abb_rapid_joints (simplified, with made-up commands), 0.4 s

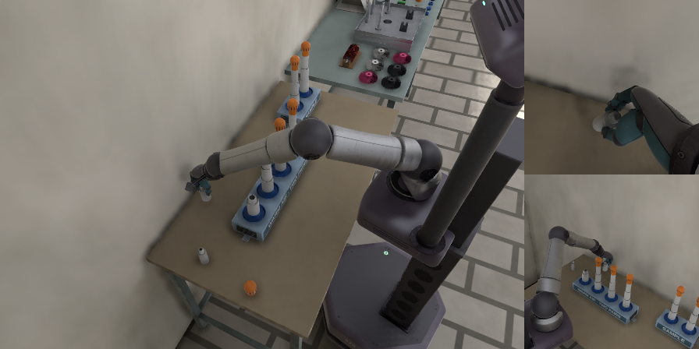R joints -49 64 -27 68 -6 24 53, 655 331 842, 0 0 -100, 99 -10 0, 27, tips 14 23 124, 24 65 125, 7 66 125, -10 40 59, -21 39 54. Torso joints 687. Base. Camera -74 784 1884, 44 -47 -77, -77 -64 -6
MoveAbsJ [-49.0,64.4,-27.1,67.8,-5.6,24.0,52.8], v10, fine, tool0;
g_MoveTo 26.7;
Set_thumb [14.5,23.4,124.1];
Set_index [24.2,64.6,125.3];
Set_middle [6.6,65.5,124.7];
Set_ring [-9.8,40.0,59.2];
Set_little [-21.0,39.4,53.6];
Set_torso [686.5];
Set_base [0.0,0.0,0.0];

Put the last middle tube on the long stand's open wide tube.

MoveAbsJ [-52.5,47.8,-22.6,85.1,-9.9,17.6,42.4], v300, fine, tool0;
g_MoveTo 11.9;
Set_thumb [17.1,45.9,117.9];
Set_index [22.1,53.0,121.5];
Set_middle [6.2,56.7,121.1];
Set_ring [-9.8,41.6,56.4];
Set_little [-21.1,40.6,52.0];
Set_base [-0.1,-0.1,0.0];
